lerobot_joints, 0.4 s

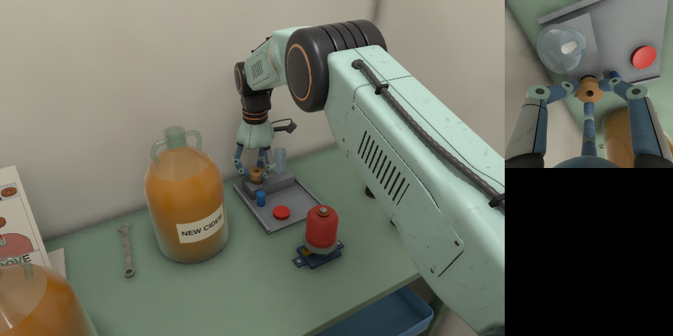R joints 10 62 50 2 61 -142, 655 -122 79, 1 0 -100, -66 75 0, 34, tips 0 -24 146, 22 13 146, -21 13 146. Torso joints 292. Base. Camera 1 236 622, 72 -38 -58, -49 -87 -3
{"j1.pos": 10.3, "j2.pos": 61.7, "j3.pos": 49.9, "j4.pos": 1.7, "j5.pos": 61.3, "j6.pos": -142.5, "grip.pos": 24, "thumb_x.pos": 0.0, "thumb_y.pos": -24.4, "thumb_z.pos": 146.0, "index_x.pos": 21.9, "index_y.pos": 12.5, "index_z.pos": 145.8, "middle_x.pos": -21.4, "middle_y.pos": 12.8, "middle_z.pos": 145.8, "t1.pos": 291.8, "forward.pos": 0.0, "left.pos": 0.0, "turn_left.pos": 0.0}

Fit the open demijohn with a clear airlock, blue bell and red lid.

{"j1.pos": 9.4, "j2.pos": 54.3, "j3.pos": 51.8, "j4.pos": 1.5, "j5.pos": 66.9, "j6.pos": -141.4, "grip.pos": 13, "thumb_x.pos": 0.0, "thumb_y.pos": -4.0, "thumb_z.pos": 136.6, "index_x.pos": -3.6, "index_y.pos": -1.5, "index_z.pos": 131.3, "middle_x.pos": 4.1, "middle_y.pos": -2.6, "middle_z.pos": 130.8, "t1.pos": 291.8, "forward.pos": 0.0, "left.pos": 0.1, "turn_left.pos": 0.0}
